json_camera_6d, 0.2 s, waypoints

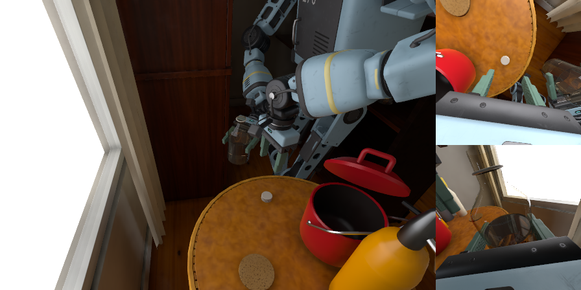R 63 -2 773, -55 63 -55, -83 -35 43, 79. L 149 41 644, -2 78 63, -40 -58 71, 60. Camera 1259, 0 -78 -63
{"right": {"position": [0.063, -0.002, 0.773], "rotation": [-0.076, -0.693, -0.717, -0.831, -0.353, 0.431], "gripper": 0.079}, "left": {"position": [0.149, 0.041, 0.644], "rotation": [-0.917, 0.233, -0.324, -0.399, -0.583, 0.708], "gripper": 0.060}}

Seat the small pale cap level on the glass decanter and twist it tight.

{"right": {"position": [0.063, -0.004, 0.772], "rotation": [-0.076, -0.694, -0.716, -0.830, -0.354, 0.431], "gripper": 0.069}, "left": {"position": [0.155, 0.084, 0.670], "rotation": [-0.948, 0.209, -0.239, -0.317, -0.602, 0.733], "gripper": 0.060}}
